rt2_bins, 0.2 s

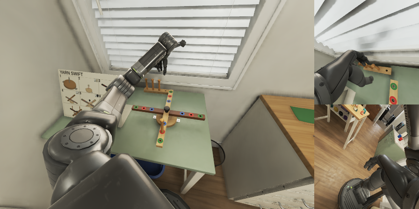R 223 -304 1042, 0 -1 -100, -83 -56 0, 44, tips 15 17 125, 24 76 126, 6 76 125, -10 40 66, -21 39 60. L 559 520 1025, 4 -3 -100, -34 -94 2, 44, tips 15 -18 124, 23 -76 125, 6 -76 125, -10 -40 66, -21 -39 60. Base. Head 45 43. Camera 72 60 1382, 49 52 -70, 71 -70 -3

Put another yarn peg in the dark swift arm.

0 128 128 128 128 128 128 138 128 128 128 128 128 128 128 128 128 128 128 128 128 128 128 131 137 122 128 126 156 138 128 128 128 128 128 128 128 128 128 128 128 128 128 128 128 128 128 128 128 128
